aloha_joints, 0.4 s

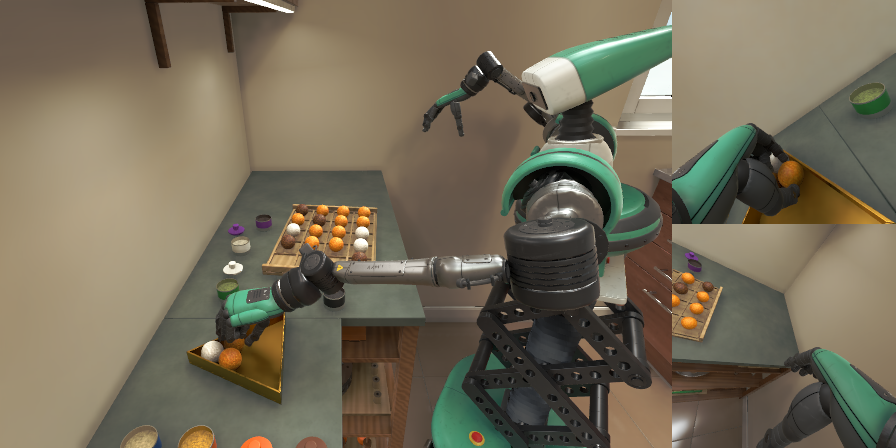R joints 121 70 -73 129 -93 95 -122, 421 -209 251, 0 0 -100, 100 0 0, 96, tips 15 -12 123, 21 106 124, 4 106 125, -13 107 122, -28 104 102. L joints 44 102 -54 97 37 -33 77, 501 647 37, 28 21 -94, -74 -57 -35, 20, tips 15 -22 124, 15 -71 126, 6 -43 68, -10 -41 61, -21 -40 55. Torso joints 205. Camera 70 963 544, 48 -74 -47, -84 -54 -1
[0.761, 1.784, -0.935, 1.693, 0.652, -0.582, 1.339, 0.20, 0.015, -0.022, 0.124, 0.015, -0.071, 0.126, 0.006, -0.043, 0.068, -0.010, -0.041, 0.061, -0.021, -0.040, 0.055, 2.119, 1.220, -1.277, 2.247, -1.617, 1.659, -2.130, 1.00, 0.015, -0.012, 0.123, 0.021, 0.106, 0.124, 0.004, 0.106, 0.125, -0.013, 0.107, 0.122, -0.028, 0.104, 0.102, 0.205]

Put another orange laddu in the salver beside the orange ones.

[0.775, 1.818, -0.870, 1.752, 0.734, -0.653, 1.274, 0.34, 0.015, -0.014, 0.124, 0.015, -0.079, 0.125, 0.006, -0.043, 0.072, -0.010, -0.041, 0.063, -0.021, -0.039, 0.058, 2.119, 1.222, -1.277, 2.247, -1.617, 1.659, -2.131, 1.00, 0.015, -0.012, 0.123, 0.021, 0.106, 0.124, 0.004, 0.106, 0.125, -0.013, 0.107, 0.122, -0.028, 0.104, 0.102, 0.205]
